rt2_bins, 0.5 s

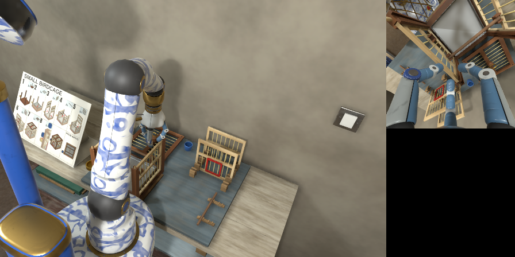R 438 95 249, 0 1 -100, 95 32 1, 34, tips 0 -25 147, 22 13 147, -22 12 147. Base. Camera -366 -392 1107, 71 29 -64, 44 -89 9

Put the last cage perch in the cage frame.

0 125 55 117 127 128 200 194 128 128 128 128 128 128 128 128 128 128 128 128
